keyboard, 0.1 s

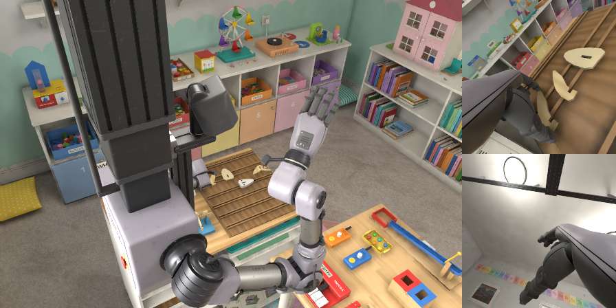R 232 533 831, 51 -4 86, -1 -100 -4, 96, tips 15 -12 123, 26 105 124, 5 106 125, -16 106 122, -40 102 103. L -128 1362 1418, -1 100 1, 9 1 -100, 59, tips 15 4 125, 25 -96 126, 5 -44 69, -11 -40 61, -27 -38 55. Base. Camera 1388, 1 64 77, 100 -2 0

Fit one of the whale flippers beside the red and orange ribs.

L> r5 x15
